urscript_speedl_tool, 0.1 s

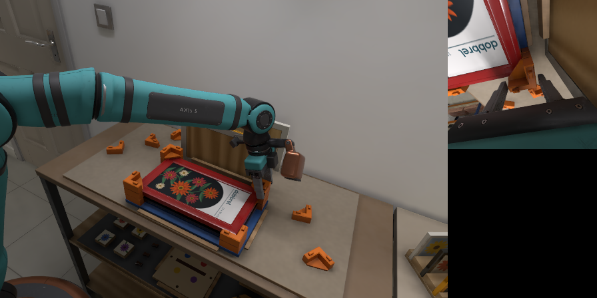R 162 551 606, 26 96 -14, 46 0 89, 63. Camera 645, 4 57 82, 100 -8 0

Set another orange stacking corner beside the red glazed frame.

speedl(in_tool([-0.003, -0.005, -0.005, 0.00, 0.00, 0.00]), a=5)
rq_move(98)
